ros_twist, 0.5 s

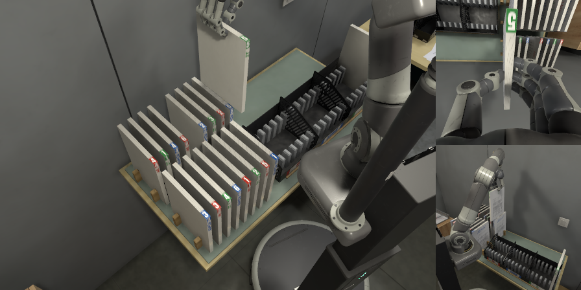R 527 244 631, -2 8 -100, -30 95 8, 10, tips 0 -18 175, 30 16 178, 0 16 178, -30 16 178. Base. Camera -269 612 1261, 53 -23 -82, -42 -91 -2

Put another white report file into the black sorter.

twist: {linear: {x: 0.008, y: -0.258, z: -0.057}, angular: {x: 0.00, y: 0.00, z: 0.00}}
gripper: {position: 0.000}
thumb: {thumb_x: 0.000, thumb_y: 0.000, thumb_z: 0.000}
index: {index_x: 0.000, index_y: 0.000, index_z: 0.000}
middle: {middle_x: 0.000, middle_y: 0.000, middle_z: 0.000}
ring: {ring_x: 0.000, ring_y: 0.000, ring_z: 0.000}
cmd_vel: {linear: {x: 0.000, y: 0.000}, angular: {z: 0.000}}
